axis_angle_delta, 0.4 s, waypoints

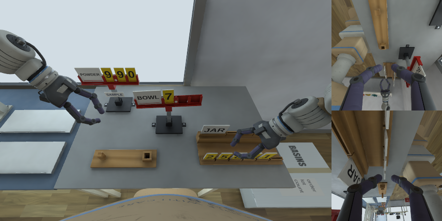R 287 -263 147, -8 50 -86, -100 -2 8, 20, tips 0 -19 146, 0 18 147. L 347 215 282, -8 -50 -86, 100 -3 -8, 20, tips 0 19 146, 0 -18 146. Base. Head 0 53. Camera 91 -1 648, 60 0 -80, 0 -100 0

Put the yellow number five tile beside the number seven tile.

right position: 0.0 -0.1 -2.5; rotation: -0.86 -0.50 0.09 0.2; gripper: 2.0; thumb: 0.0 0.0 0.1; index: 0.0 0.0 0.0
left position: 0.0 0.0 0.0; rotation: 0.19 -0.76 0.63 0.5; gripper: 2.0; index: 0.0 0.0 0.0
base: 0.0 0.1 0.0
